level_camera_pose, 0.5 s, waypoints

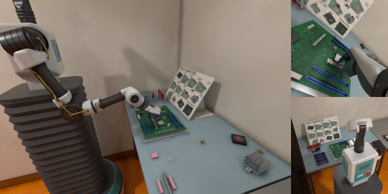R 29 461 668, 5 100 1, 97 -5 25, 3, tips 16 34 124, 16 58 126, 7 45 63, -10 42 56, -22 42 51. Base. Camera 510, -2 41 91, 100 6 0
R507615417505600501597495525003t500500500i500500500m500500500r500500500l500500500 B500500500

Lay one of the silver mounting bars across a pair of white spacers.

R507617417505600501597495525000t501509497i502490496l501500500
